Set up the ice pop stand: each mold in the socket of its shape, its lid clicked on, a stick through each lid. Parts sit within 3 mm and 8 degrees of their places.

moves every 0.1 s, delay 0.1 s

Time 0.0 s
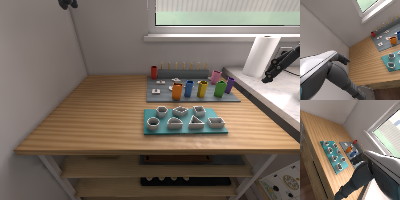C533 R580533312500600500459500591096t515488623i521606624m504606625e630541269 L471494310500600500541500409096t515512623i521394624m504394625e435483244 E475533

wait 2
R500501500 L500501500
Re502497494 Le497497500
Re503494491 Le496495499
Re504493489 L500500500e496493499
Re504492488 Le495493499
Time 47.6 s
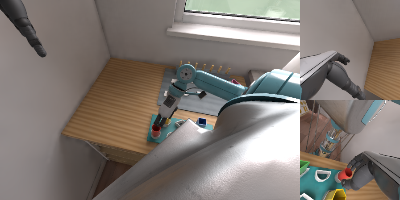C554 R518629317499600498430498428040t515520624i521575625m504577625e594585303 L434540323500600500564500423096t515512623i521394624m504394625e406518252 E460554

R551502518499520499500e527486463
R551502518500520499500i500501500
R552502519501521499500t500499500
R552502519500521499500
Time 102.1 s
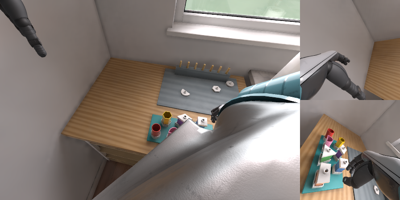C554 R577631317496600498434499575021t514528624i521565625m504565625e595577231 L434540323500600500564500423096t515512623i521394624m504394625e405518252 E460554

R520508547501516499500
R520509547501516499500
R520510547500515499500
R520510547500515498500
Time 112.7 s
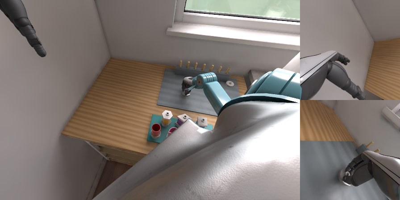C554 R556655380500600500480500598012t515532625i521560625m504559625e578603287 L434539323500600500564500423096t515512623i521394624m504394625e406518252 E460554

Rt500507497i499495498m500498499
R500499500500499500500t501513495i499491496m500496498
R499487497500492500500t501512496i499492497m500496499
R498473494500484500500t501508498i500494499m500498500
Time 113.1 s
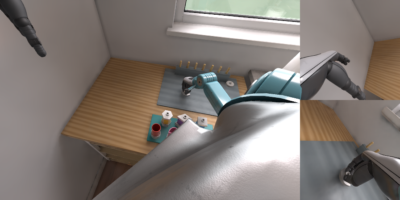C554 R556655380500600500478500598007t515535623i521558625m504558624e579602287 L434539323500600500564500423096t515512623i521394624m504394625e406518252 E460554

R496469489500477500500t501509497i500493498m500498499
R494473484500472500500t501511496i500492497m500497498
R493479481499470500500t501513496i499491496m500496498e526480503
R493482480499470500500t502514495i499490496m501495498
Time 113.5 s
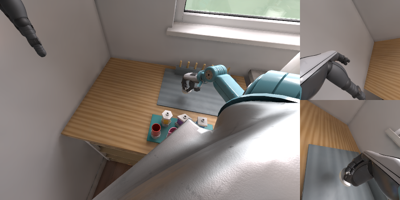C554 R554643375501600501446500584006t515536623i522557625m504557624e590595288 L434539323500600500564500423096t515512623i521394624m504394625e405518252 E460554

R493485481500470500500
R493487480500470500500t502514495
R492488480499470501500m500495498
R492489480499470501500
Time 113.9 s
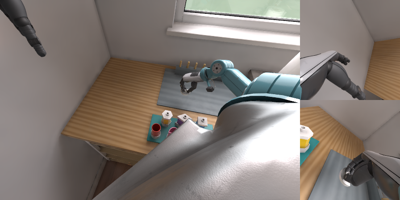C554 R551637366501600501415500553006t516536623i522557625m505557624e598588289 L434539323500600500564500423096t515512623i521394624m504394625e406518252 E460554

R493491480499470500500
R493492480499470500500
R493492480500470500500
R492492480500471500500
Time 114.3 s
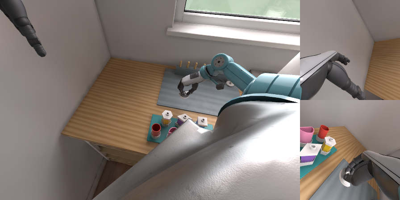C554 R548633358500600500401500512006t516536623i522557625m504557624e601582294 L434539323500600500564500423096t515512623i521394624m504394625e406518252 E460554

R492492480499471500500
R493493481499471500500
R493494480499470500500
R493494480500470500500
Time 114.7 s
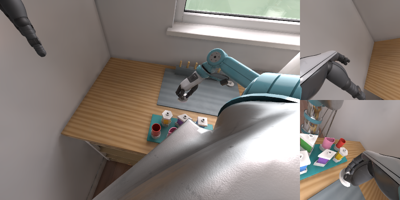C554 R545630349500600501405500469006t516536623i522557625m504557624e602578299 L434539323500600500564500423096t515512623i521394624m504394625e406518252 E460554

R493494480500471500500
R492494480499471500500
R492495480499471499500t500514496
R493495481500471499500
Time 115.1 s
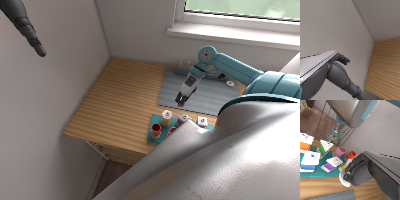C554 R541627341500600500428500431006t516536623i522557625m504557624e601575306 L434539323500600500564500423096t515512623i521394624m504394625e406518252 E460554

R493495480500471500500
R493495480499471500500
R492495480499471500500e490494517
R492496480500471500500e490491518
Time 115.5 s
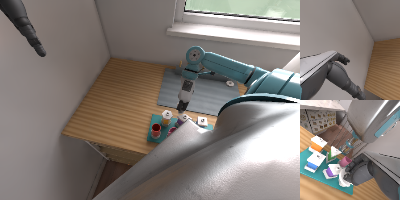C554 R538625332501600500464501407006t515536624i522557625m504557624e598572312 L434539323500600500564500423096t515512623i521394624m504394625e406518252 E460554

R493496480500471500500e489490519
R493496480500471500500e487494518
R492497480499471500500e485497517
R492498480499471500500e483498516
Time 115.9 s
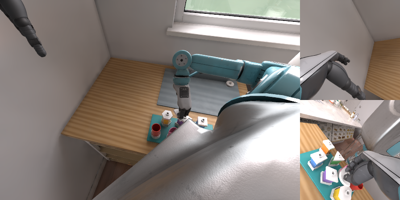C554 R535623324500600501507501400006t515536624i522557625m504557624e594569320 L434539323500600500564500423096t515512623i521394624m504394625e406518252 E460554

R493498480499471500500e482499515
R493500480500471500500e480502514
R493502480500471500500e477503514
R493505481499472500500t501514495m501494497e477505512
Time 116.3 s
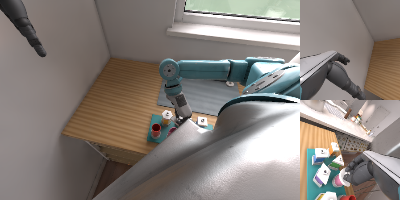C554 R532623315500600501549501413006t515536624i522557625m504557624e586569327 L434540323500600500564500423096t515512623i521394624m504394625e406518252 E460554

R494511485499477500500e479506509
R496516489499483500500e484507505
R498511494500491500500e491505502
R500504498
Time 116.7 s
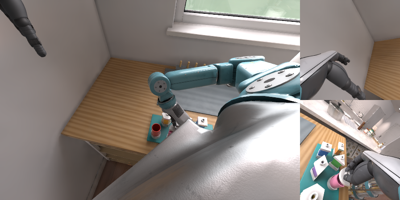C554 R529628309501600500573500432006t515536624i522557625m505557624e577571331 L434539323500600500564500423096t515512623i521394624m504394625e406518252 E460554

hold
hold
R499500501500496500500
R498501501500492500500e494499504
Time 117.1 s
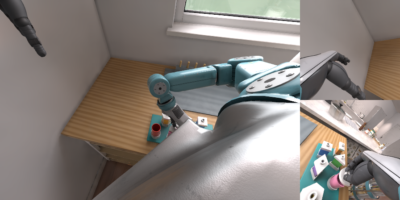C554 R529628309500600500574500433006t515536624i522557625m505557624e577572331 L434539323500600500564500423096t515512623i521394624m504394625e406518252 E460554

R498501501500491501500
R498502501500492501500e494497504
R499509501500495500500
R500516501e496498503
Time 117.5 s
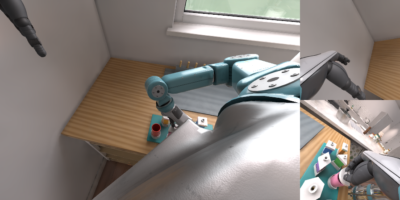C554 R528630310499600500582501442006t515536624i522557625m505557624e574571332 L434539323500600500564500423096t515512623i521394624m504394625e406518252 E460554

R500516500e497499502
R500512500
R500510499
R500509500
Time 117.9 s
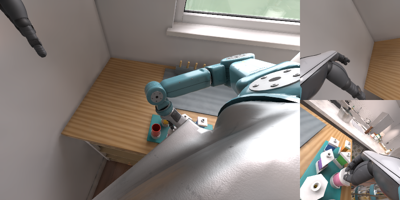C554 R528636310500600500582501443006t515536624i522557625m505557624e573572333 L434540323500600500564500423096t515512623i521394624m504394625e406518252 E460554

hold
R500507500t501515494m500496498
hold
hold
R500503500t501512496i499493497m500497499
